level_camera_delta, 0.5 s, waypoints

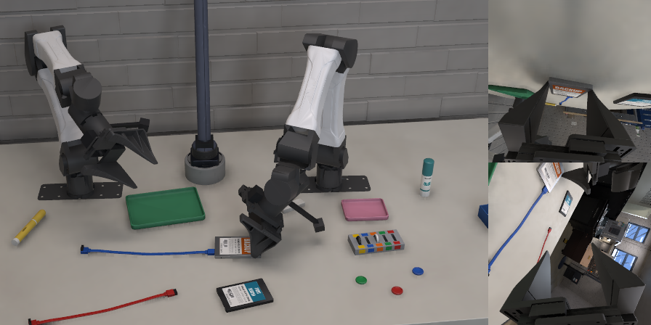R -210 924 1431, 59 47 -66, 60 -80 -3, 75. L 28 1091 1404, -64 77 -2, 3 0 -100, 69. Camera 1104, 0 53 85, 100 0 0

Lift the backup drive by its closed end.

R509502502502501498458 L497483497499499501490
